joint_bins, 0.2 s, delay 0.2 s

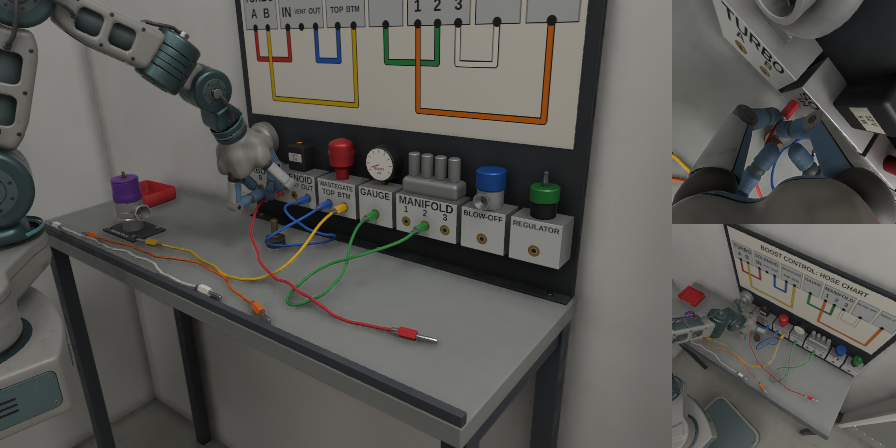R joints -57 66 12 118 -13 22 77, 606 138 90, 48 14 -87, 22 -98 -3, 21, tips 0 -20 161, -2 0 149, 0 20 124, -21 0 124. Torso joints 562. Base. Camera 60 -771 431, 57 74 -36, 78 -63 -5

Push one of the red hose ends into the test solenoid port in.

128 128 128 128 128 128 128 61 128 119 129 130 128 129 128 128 128 128 128 128 128 128 128 128
